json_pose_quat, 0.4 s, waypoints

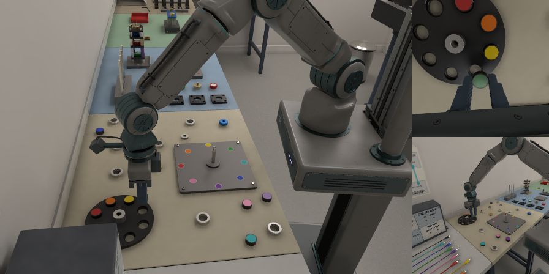R 553 304 903, 0 0 -100, 17 -98 0, 24. Base. Camera 415 879 1490, 0 -81 -58, -100 -3 5
{"arm": {"position": [0.553, 0.304, 0.903], "rotation": [0.001, 0.996, 0.087, 0.001], "gripper": 0.024}, "base": [0.000, 0.000, 0.000]}

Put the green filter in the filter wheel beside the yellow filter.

{"arm": {"position": [0.553, 0.313, 0.899], "rotation": [-0.001, 0.996, 0.087, -0.003], "gripper": 0.000}}
